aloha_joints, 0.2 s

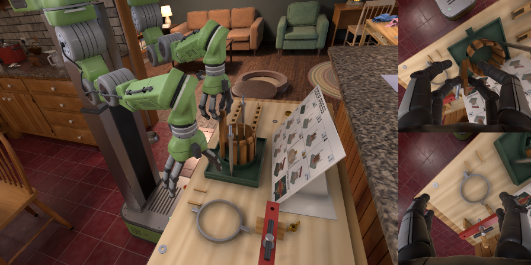R joints 24 0 92 16 127 139 49, 509 -391 231, 0 0 -100, 60 80 0, 126, tips 18 -74 147, 18 74 147, -18 74 147, -18 -74 147. L joints -38 25 73 12 56 -142 -26, 504 -131 272, 0 0 -100, 49 87 0, 47, tips 18 31 147, 18 -31 147, -18 -13 147, -18 12 147. Torso joints 739. Base. Camera 716 -755 668, -35 74 -58, 93 35 -11
[-0.659, 0.443, 1.267, 0.215, 0.972, -2.482, -0.455, 0.37, 0.018, 0.031, 0.147, 0.018, -0.031, 0.147, -0.018, -0.013, 0.147, -0.018, 0.012, 0.147, 0.423, 0.007, 1.612, 0.277, 2.210, 2.431, 0.856, 1.00, 0.018, -0.074, 0.147, 0.018, 0.074, 0.147, -0.018, 0.074, 0.147, -0.018, -0.074, 0.147, 0.739, 0.000, 0.000, 0.000]

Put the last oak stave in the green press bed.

[-0.642, 0.383, 1.241, 0.277, 0.935, -2.432, -0.510, 0.37, 0.018, 0.032, 0.147, 0.018, -0.032, 0.147, -0.018, 0.001, 0.142, -0.018, -0.001, 0.142, 0.423, 0.007, 1.612, 0.276, 2.210, 2.431, 0.857, 1.00, 0.018, -0.074, 0.147, 0.018, 0.074, 0.147, -0.018, 0.074, 0.147, -0.018, -0.074, 0.147, 0.739, 0.000, 0.000, 0.000]
